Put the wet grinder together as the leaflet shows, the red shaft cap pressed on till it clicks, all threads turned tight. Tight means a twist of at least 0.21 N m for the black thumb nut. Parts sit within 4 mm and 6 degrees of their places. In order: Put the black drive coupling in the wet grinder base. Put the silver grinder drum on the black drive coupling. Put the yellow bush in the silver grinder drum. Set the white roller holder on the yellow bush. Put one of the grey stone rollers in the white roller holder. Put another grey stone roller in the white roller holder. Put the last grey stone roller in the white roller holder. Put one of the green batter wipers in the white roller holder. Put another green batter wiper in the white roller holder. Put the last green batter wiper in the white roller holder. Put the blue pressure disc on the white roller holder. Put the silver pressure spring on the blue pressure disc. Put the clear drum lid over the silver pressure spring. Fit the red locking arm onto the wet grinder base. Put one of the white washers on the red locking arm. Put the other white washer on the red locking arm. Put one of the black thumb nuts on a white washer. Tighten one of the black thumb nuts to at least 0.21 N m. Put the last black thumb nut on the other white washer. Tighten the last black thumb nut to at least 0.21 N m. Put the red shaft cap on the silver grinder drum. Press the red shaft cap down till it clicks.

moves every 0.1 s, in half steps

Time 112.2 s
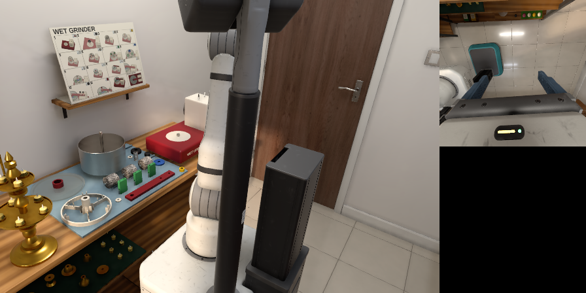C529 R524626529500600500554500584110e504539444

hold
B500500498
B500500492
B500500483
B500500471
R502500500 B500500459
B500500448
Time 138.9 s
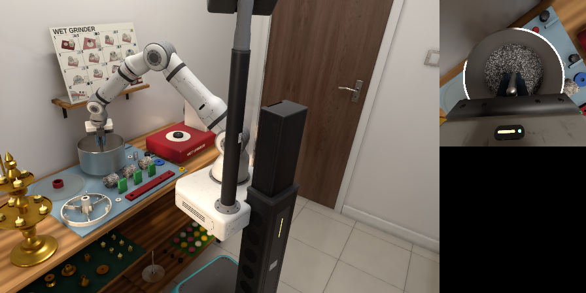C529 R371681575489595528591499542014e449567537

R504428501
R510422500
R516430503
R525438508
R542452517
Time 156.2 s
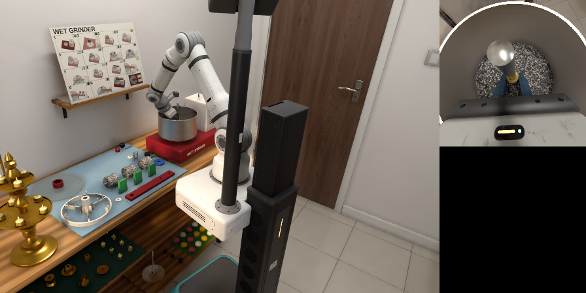C529 R454679632543583535564500423025e472562564

hold
hold
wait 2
R500500500500500500510
R500500500500500500508
hold
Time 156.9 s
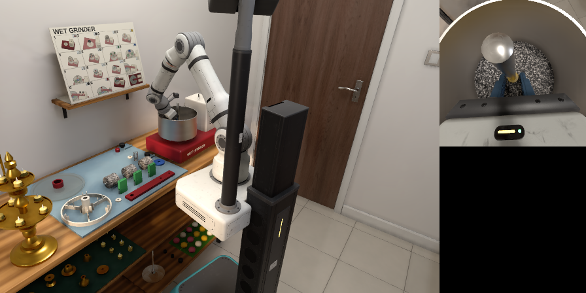C529 R454680632543583535564500423033e472563565

hold
hold
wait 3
R500472500
R500444500
R500418500
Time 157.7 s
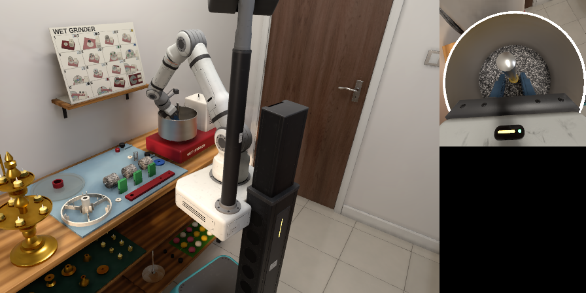C529 R454673632543583535564500423033e474560563

R500412498
R498412498500498500500
R492420488
R477438470500492500500
R461460446498486500503
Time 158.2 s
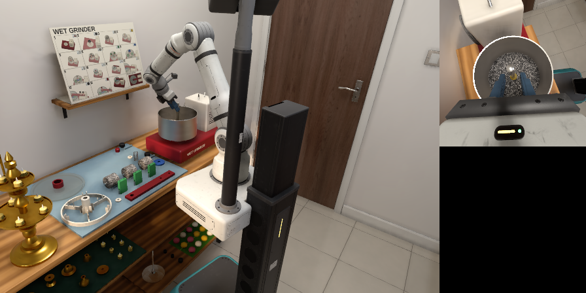C529 R451654628541583537567500425033e480552553

R451482422498482500500
R445498405500480500504
R447512397500480500500
R449520394500480500500
R453524396498480500500
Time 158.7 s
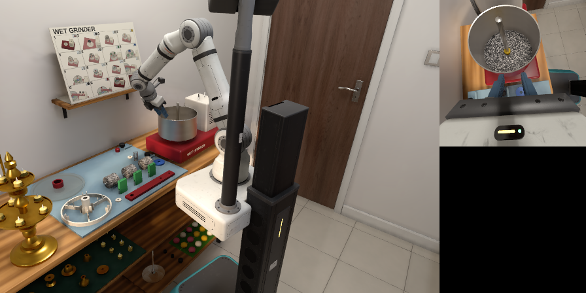C529 R438655604535583543579500438037e479548541

R453526396498478500503
R451528396498478502500
R449528396500480502500
R451528396498480502500
R449530398498480500500
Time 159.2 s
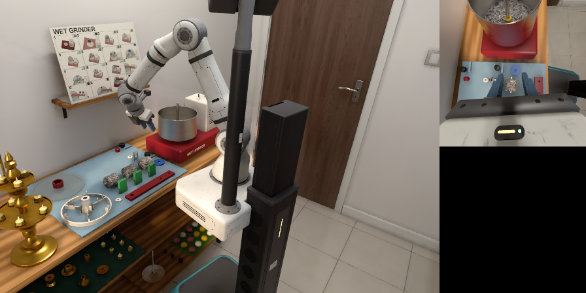C529 R426662577526584548589499454040e475547530

R449532398498478500500
R449532398498478500504
R451532398498480502500
R451530398498480502505
R449532398500480502500
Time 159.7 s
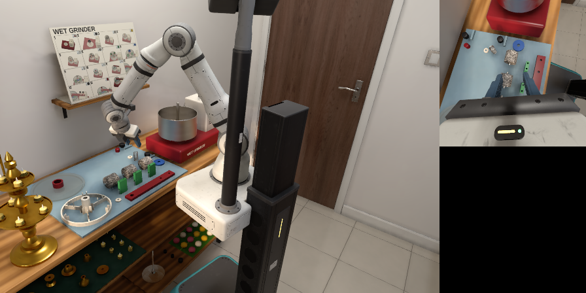C529 R413670552516584552596499471045e466550519

R447530397500478500500
R449532398498478500500
R451532398498478500500
R451532398498480502500
R449532396498480502500
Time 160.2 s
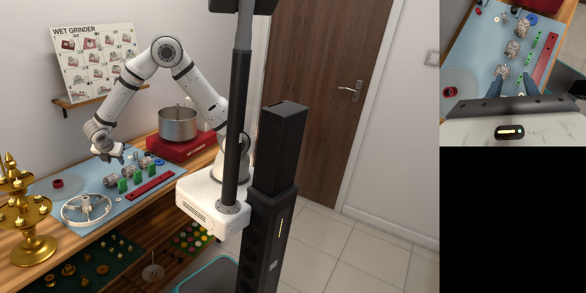C529 R401678526507584554599499489045e457557506

R449532398498478500500
R449532398498478500500
R449532398500478500500
R451532398500480502500
R454532405498480502500
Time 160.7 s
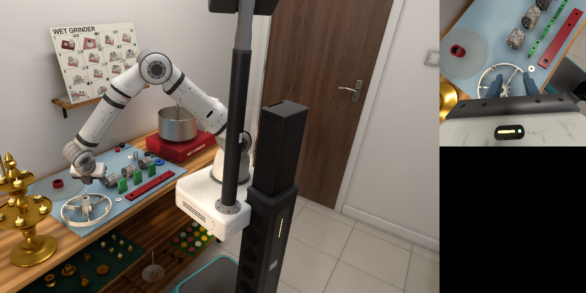C529 R388686500497584554600500507045e450567491

R456530413498482500500
R465524433498486500500
R474520453500490500500
R488510476500494502500
hold
